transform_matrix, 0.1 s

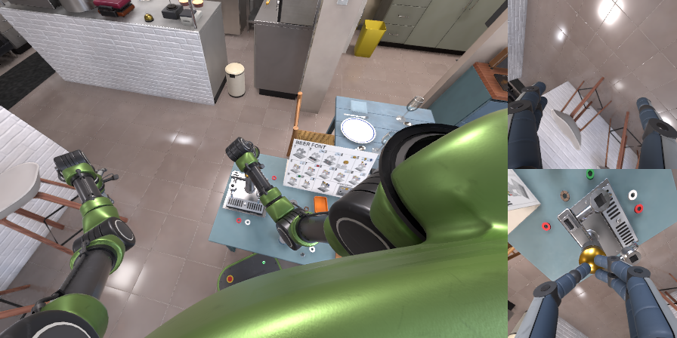R 528 -193 1012, -1 5 -100, -40 92 5, 5, tips 0 -11 145, 12 11 147, -12 11 146. L 688 443 1044, 45 16 -88, -89 4 -45, 126, tips 0 75 145, 12 -74 147, -12 -74 147. Base. Head -23 60. Camera 96 -25 1819, 46 -20 -87, -40 -92 0
right matrix: -0.918 -0.396 -0.007 0.528 -0.396 0.917 0.049 -0.193 -0.013 0.048 -0.999 1.012; gripper: 0.005; thumb: 0.000 -0.011 0.145; index: 0.012 0.011 0.147; middle: -0.012 0.011 0.146
left matrix: 0.039 -0.893 0.449 0.688 -0.986 0.039 0.163 0.443 -0.163 -0.449 -0.879 1.044; gripper: 0.126; thumb: 0.000 0.075 0.145; index: 0.012 -0.074 0.147; middle: -0.012 -0.074 0.147
base: 0.000 0.000 0.000
head: -0.409 1.047

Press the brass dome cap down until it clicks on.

right matrix: -0.918 -0.396 -0.007 0.528 -0.396 0.917 0.049 -0.193 -0.013 0.048 -0.999 1.011; thumb: 0.000 -0.012 0.146; middle: -0.012 0.010 0.146
left matrix: 0.039 -0.892 0.449 0.688 -0.986 0.040 0.164 0.443 -0.164 -0.449 -0.878 1.044
